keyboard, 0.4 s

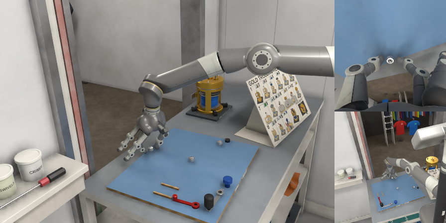R -96 686 1164, -9 98 15, -85 0 -53, 31, tips 0 -28 175, 30 124 157, 0 26 178, -30 125 157. Base. Camera 1522, -2 41 91, 100 4 0

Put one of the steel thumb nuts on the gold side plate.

> x9 thumb 0 4 0 middle 0 -6 0
